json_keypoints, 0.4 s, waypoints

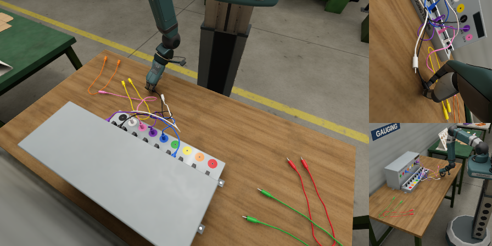R 419 -224 835, -4 -33 -94, 99 -14 1, 3, tips 15 34 124, 15 60 126, 7 44 71. Camera 929 135 1447, -51 -20 -83, -35 94 -1
{"arm": {"points": [423.8, -184.7, 948.4, 407.8, -222.8, 835.2, 430.3, -225.9, 835.3], "thumb": [15.3, 34.3, 123.9], "index": [15.4, 60.3, 125.7], "middle": [6.5, 43.9, 70.6]}}

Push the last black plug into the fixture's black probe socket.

{"arm": {"points": [404.7, -159.2, 933.6, 399.9, -223.5, 831.9, 419.9, -221.9, 831.9], "thumb": [15.0, 36.2, 124.3], "index": [16.0, 56.1, 125.1], "middle": [6.4, 43.7, 70.7]}}
